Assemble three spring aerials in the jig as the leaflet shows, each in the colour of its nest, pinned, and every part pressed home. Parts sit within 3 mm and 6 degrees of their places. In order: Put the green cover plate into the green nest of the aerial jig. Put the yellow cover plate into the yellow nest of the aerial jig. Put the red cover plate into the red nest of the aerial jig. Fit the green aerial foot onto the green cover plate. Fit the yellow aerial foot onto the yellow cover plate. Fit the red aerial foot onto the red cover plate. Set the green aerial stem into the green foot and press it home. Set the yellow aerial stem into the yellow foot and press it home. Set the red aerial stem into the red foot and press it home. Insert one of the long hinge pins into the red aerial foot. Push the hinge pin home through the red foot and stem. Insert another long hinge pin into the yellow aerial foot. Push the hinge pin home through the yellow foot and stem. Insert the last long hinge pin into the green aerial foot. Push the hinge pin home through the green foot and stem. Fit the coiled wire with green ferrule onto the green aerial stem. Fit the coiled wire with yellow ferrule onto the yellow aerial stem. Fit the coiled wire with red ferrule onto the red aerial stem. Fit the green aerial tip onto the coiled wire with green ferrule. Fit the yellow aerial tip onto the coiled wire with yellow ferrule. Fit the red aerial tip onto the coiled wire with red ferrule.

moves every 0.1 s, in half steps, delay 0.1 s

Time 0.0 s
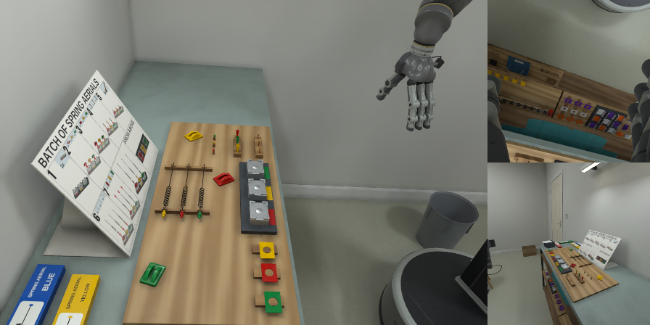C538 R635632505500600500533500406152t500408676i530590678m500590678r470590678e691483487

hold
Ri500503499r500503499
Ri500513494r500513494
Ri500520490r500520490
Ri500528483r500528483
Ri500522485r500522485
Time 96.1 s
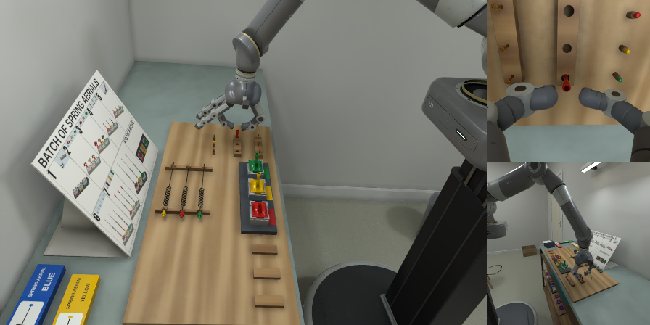C538 R512665510494600500400494497021t500476658i530625657m500521660r470624657e566519474

R500524500
R500512500
hold
hold
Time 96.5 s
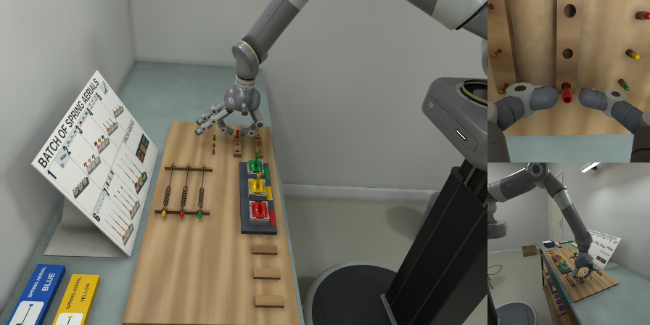C538 R511669510493600500400493497021t500476658i530625657m500521660r470624657e565522474

Rt500505500m500496500
Rm500495500
Rt500505500m500495500
Rt500504500m500495500
Rt500503500m500495500
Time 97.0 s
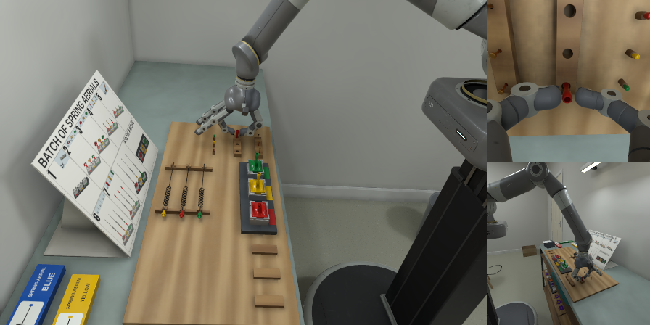C538 R511669510493600500400493497011t500481658i530625657m500516660r470624657e565522474

Rt500503500m500495500
Rt500499500m500499500
Rt500501498i500498501m500497498r500499502
Rt500503497i500493506m500493496r500494505
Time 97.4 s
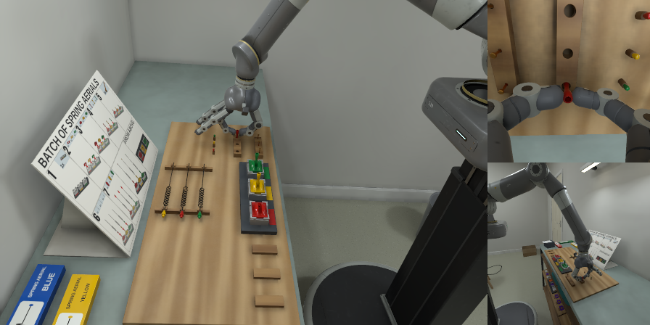C538 R511669510493600500400493497008t500482658i530624657m500513660r470625657e565522474

Rt500506496i500493506m500491494r500493506
Rt500505497i500492506m500492495r500490508
Rt500506498i500492506m500492496r500493505
Ri500492506r500495503
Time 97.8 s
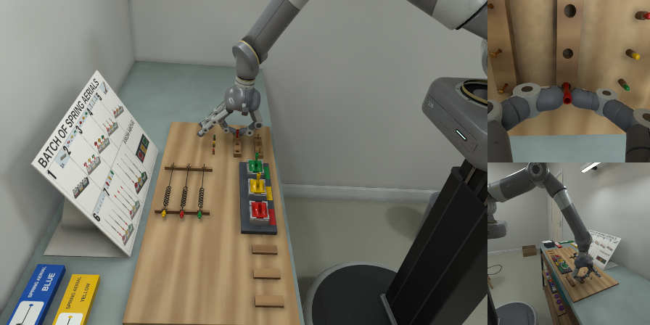C538 R511669510493600500400493497005t500483657i530615665m500512659r470611668e565522474

Ri500492505r500498501
Ri500492505
R500498500i500492505
R500488500i500492505m500491496r500504497
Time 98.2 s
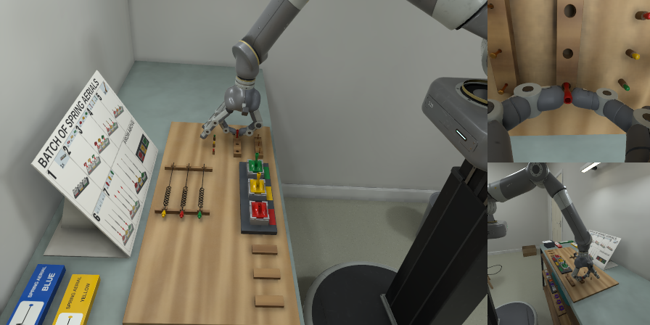C538 R511669510493600500400493497005t500483657i530605671m500512659r470603673e565522474

R502474500i500492504
R502456500
R500442496e512458481
R501438472i500497501e512450466
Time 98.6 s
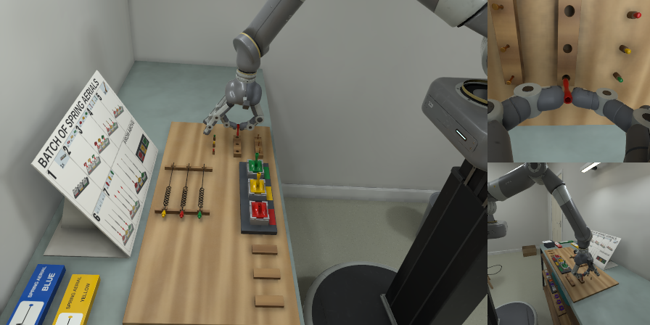C538 R512660510493600500400493497005t500483657i530597675m500512660r470602674e567515472

R504446441e511446455
R505464417e506452445
R506482403e502462441
R507492399e500470442
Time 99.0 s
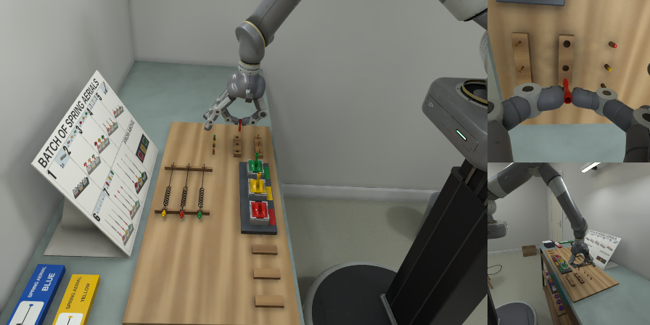C538 R513651493493600500400493497005t500483657i530595676m500512660r470602674e569504461

R507494399e498474442
R507498399e498480440
R505500399
R507500397
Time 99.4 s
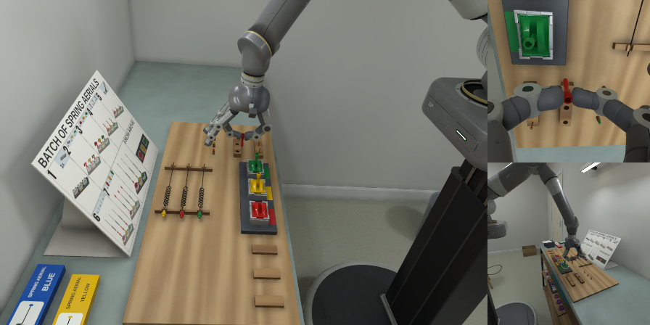C538 R515651471493600500400493498005t500483657i530595676m500512660r470602674e569500448

R507498399
R507500399
R507504399
R507506399
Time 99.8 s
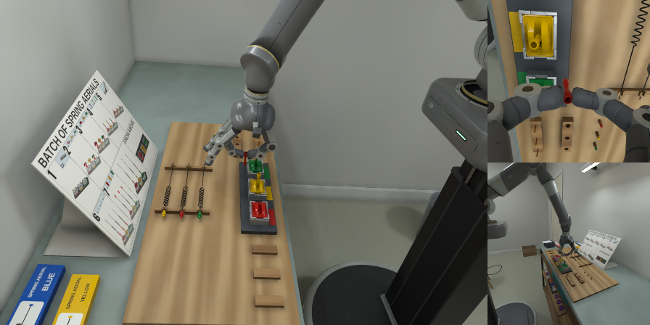C538 R517651449493600500400493498005t500483657i530595676m500512660r470602674e570497434

R507506399
R506508403
R506510409
R504510427
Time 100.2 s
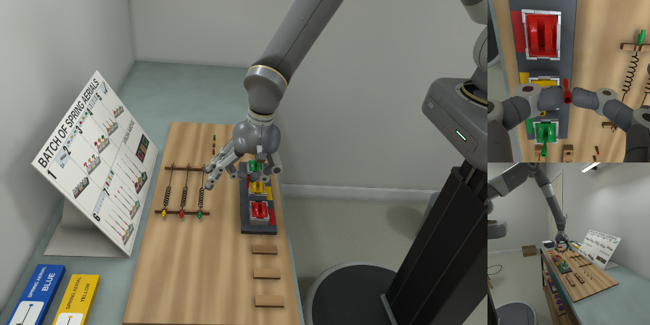C538 R518653427493600500400493498005t500483657i530595676m500512660r470602674e570497420

R502508447
R501504474
hold
hold
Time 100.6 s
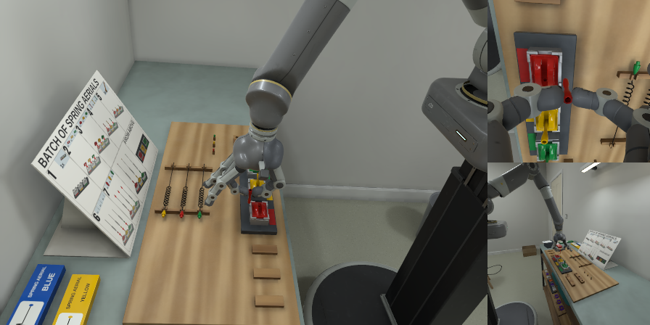C538 R519654420493600500400493498005t500483657i530595676m500512660r470601674e571498415

hold
hold
R516500500498500502500
R530502501
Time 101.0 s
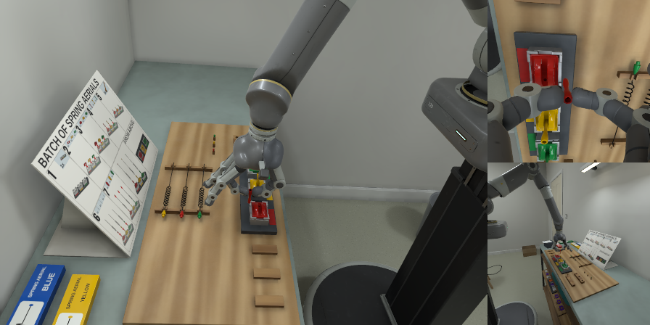C538 R520654420493600500400493497005t500483657i530595676m500512660r470602674e571497416

R534502500500500502500
R528504499
R516510498
R506514501
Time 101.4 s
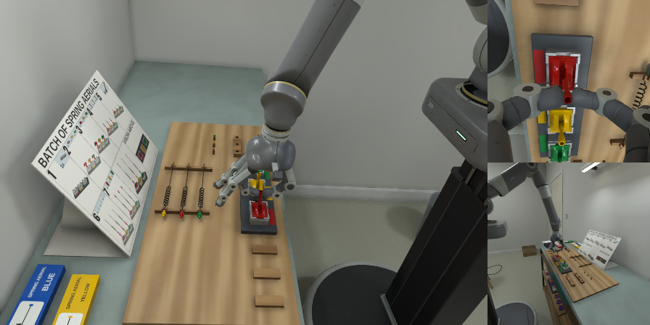C538 R526655420492600500400492497005t500483657i530595676m500512660r470601674e572496417

R502520502
R500522500
R500514500
hold
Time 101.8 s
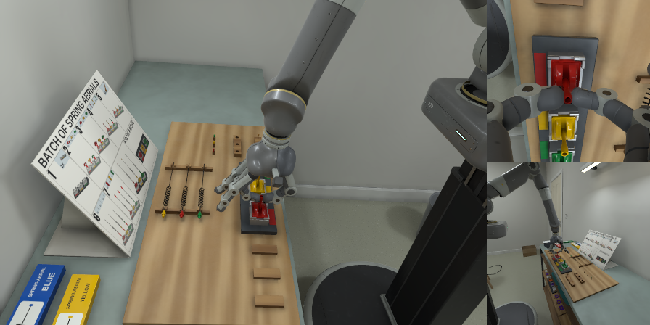C538 R526659420492600500400492497005t500484657i530595676m500512660r470601674e570499417

hold
Rt500502499m500495498r500503498
R500504500t500500499m500499500r500501500
Rt500498500m500501500
Rt500497500m500503500
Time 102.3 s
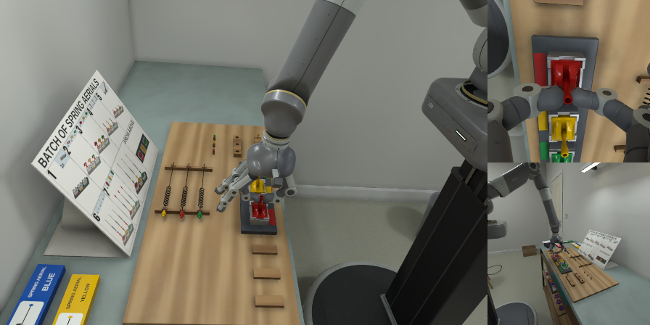C538 R526659420492600500400492497006t500483657i530595676m500512660r470601675e570499417

Rt500496501m500504500
R500498500t500497500i500502499m500504500
R500488500t500499500i500513493m500504500r500510493
R500478500i500517491r500512492
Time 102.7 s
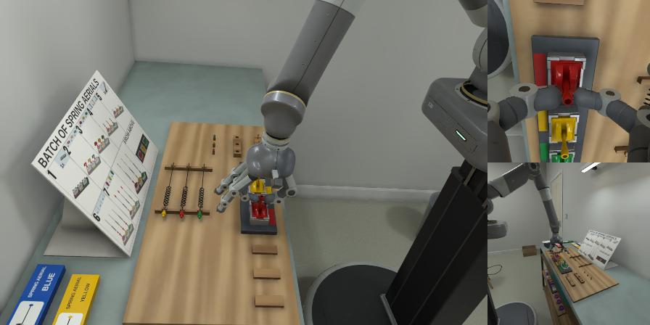C538 R526659420492600500400492498014t500479657i530596675m500517660r470602674e570498417

R500470500499500492500i500516490r500512492
R498470500500500484500i500515490r500512491
R498482500501502488500i500513490r500509493
R500494500
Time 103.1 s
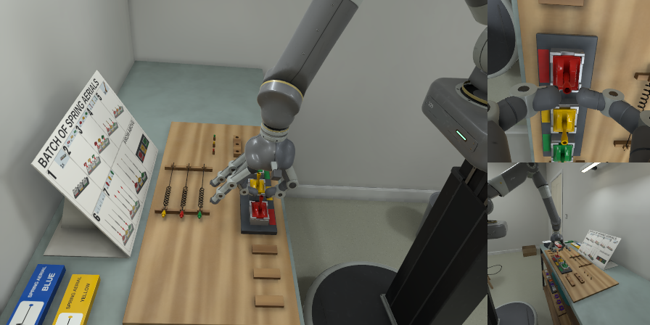C538 R526653420498600500400498498016t500479657i530617663m500519660r470617664e572496415

R502500502500500498500i500505495r500505496
Ri500503498r500504496
hold
Rt500504500m500496500r500503497
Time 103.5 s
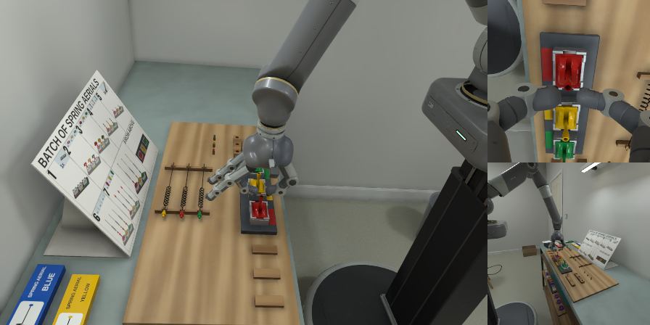C538 R526653421500600500400500498016t500479657i530625657m500519660r470621660e572496415

Rm500495500
R500502500t500504500m500495500
R500506500t500504500m500495500
R500506500m500495500
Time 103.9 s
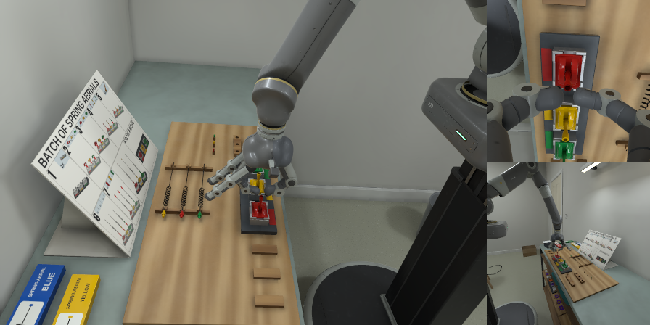C538 R526653420500600500400500498007t500483657i530625657m500514660r470621661e572497415

R500506500t500503500m500495500
R500508500t500504500m500495500
R500512500
R500514500t500504500
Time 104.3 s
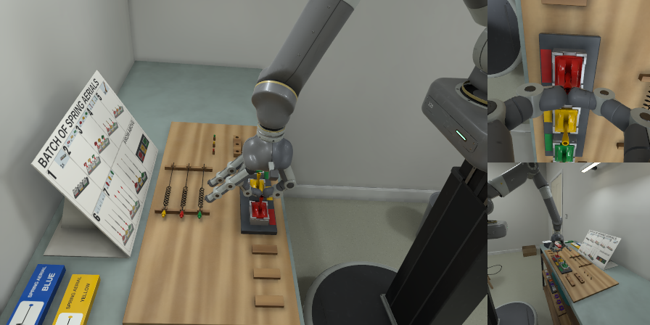C538 R526655420500600500400500498000t500487657i530625657m500508659r470621661e571498415

R500520500t500503501
R500524500t500498501m500501501
R502524500t500502499i500498501m500493497r500502498
Rt500507496i500495505m500485492r500499501
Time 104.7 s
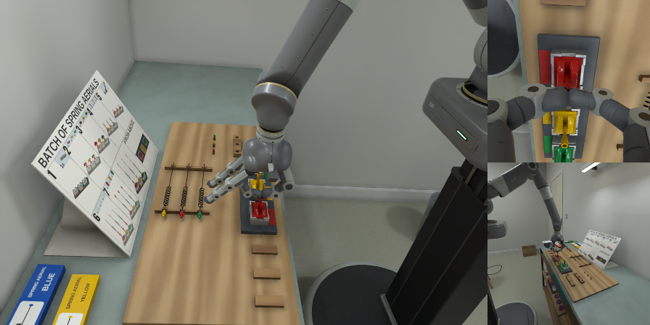C538 R526656420499600500400499498000t500488655i530624657m500508657r470621661e570499416

Rt500511495i500493506m500479489r500495504
Ri500492506r500493505
R502516500m500481490r500493505
R502508500t500506498i500499501m500487494r500499501
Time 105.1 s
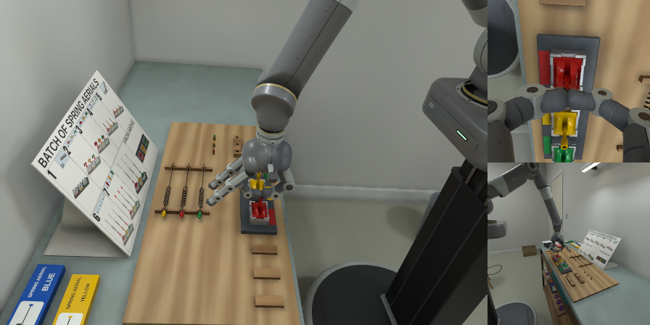C538 R526656420499600500400499498000t500489654i530616664m500506656r470614666e570499416

R502494502t500498502i500506495m500501501r500507494e505496491
R502476502t500492503i500509493m500511503r500511491
R502464500t500492503i500508493m500512503r500509492
R500472500i500505496m500509502r500509492
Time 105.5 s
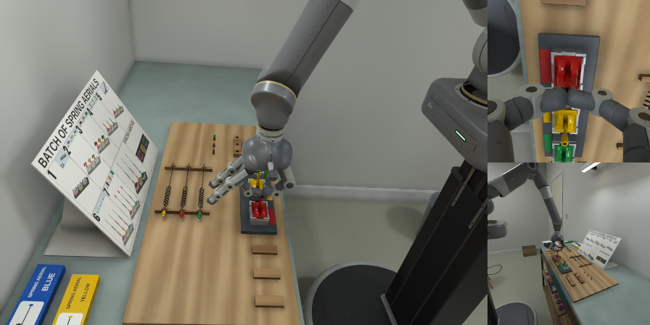C538 R526653420500600500400500498003t500485656i530622660m500511658r470618663e573495414

Rr500505496
Rr500505496
Rr500503497
Rr500501499 B499500500
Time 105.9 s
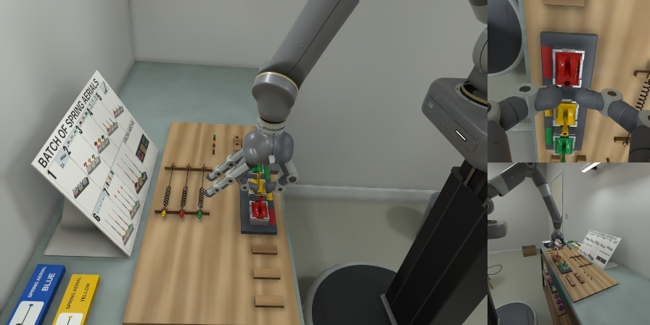C538 R526650420500600500400500498013t500480658i530625657m500517660r470624658e574495414

Rr500501499 B491500500
Rr500503497 B476500500
Rr500503497 B461500500
B452500500
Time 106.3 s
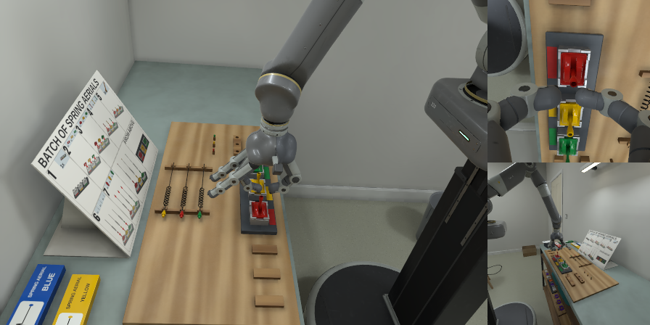C538 R532651421500600500400500498014t500480658i530625657m500517660r470623659e583495415

B452500500
B459500500
B471500500
hold
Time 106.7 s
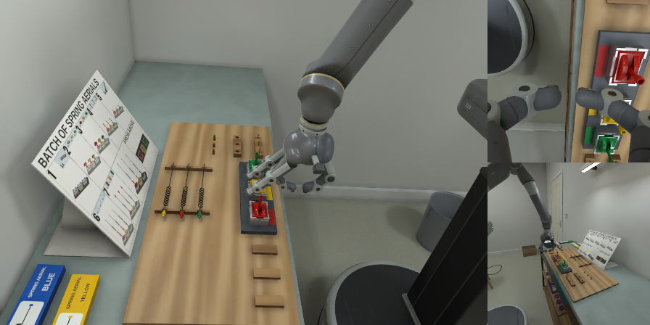C538 R553650423500600500400500498014t500480658i530625657m500517660r470623659e601495417

hold
hold
hold
hold
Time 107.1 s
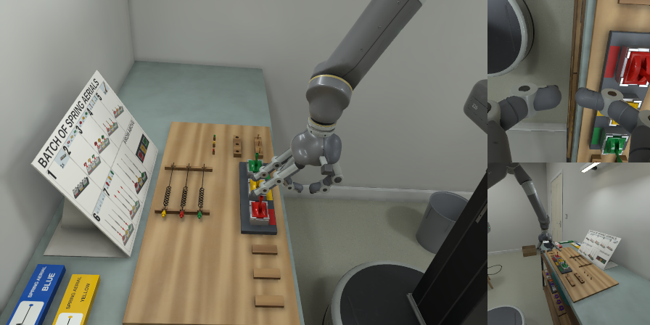C538 R553651423500600500400500498014t500480658i530625657m500517660r470623659e601495416

hold
hold
hold
hold
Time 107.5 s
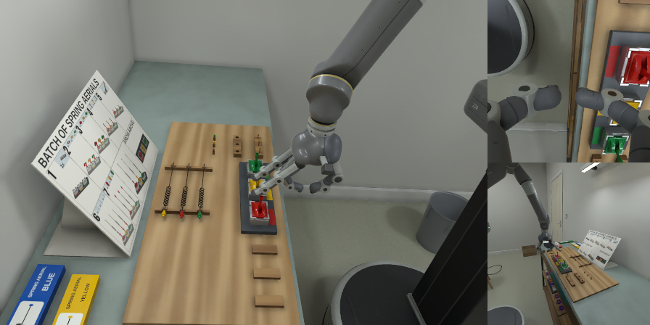C538 R554650423500600500400500498014t500480658i530625657m500517660r470623659e601495417

R499476508500504500500
R492460521500510500500
R483480550500522500500
R475510581500534500500
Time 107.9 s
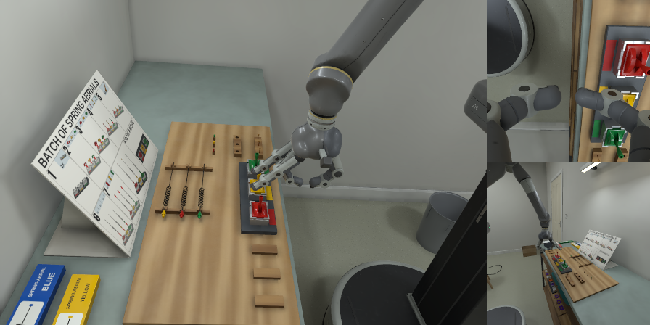C538 R552645426499600500400499504014t500480658i530625657m500517660r470623659e603492419

R468526594500542498500
R466526596500544500500
R468524594500542502500
R470524594500542502500
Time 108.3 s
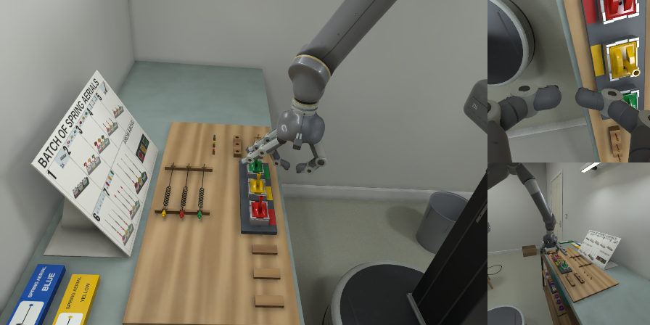C538 R545650446500600500406500535014t500480658i530625657m500517660r470623659e595500427

R468526594500542500500
R468526594500542500500
R470526594500542502500
R470526592500542502500
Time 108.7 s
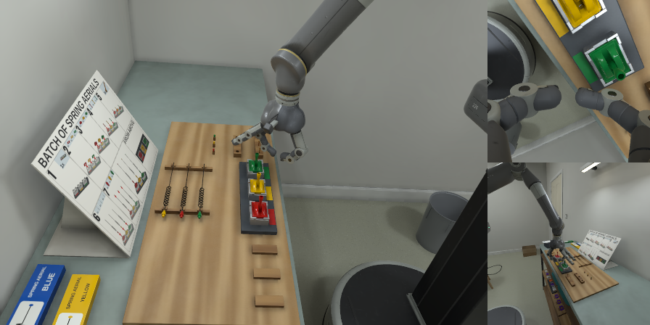C538 R538656467500600499422501563014t500480658i530625657m500517660r470623659e588510436

R470524592502542500500
R471522586502538500500
R477518569500530502500
R483512550500522502500
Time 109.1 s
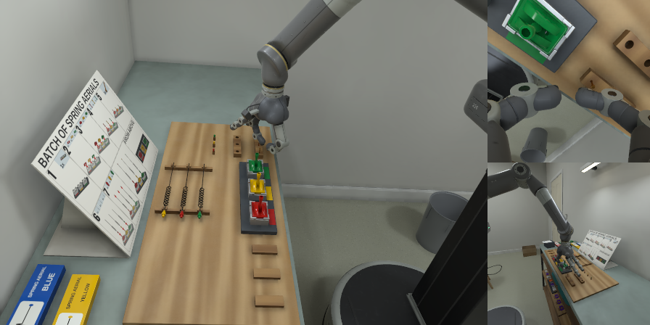C538 R531661486501600500445501583014t500480658i530625657m500517660r470623659e583521444

R490506523
R497502506502502502500
hold
hold
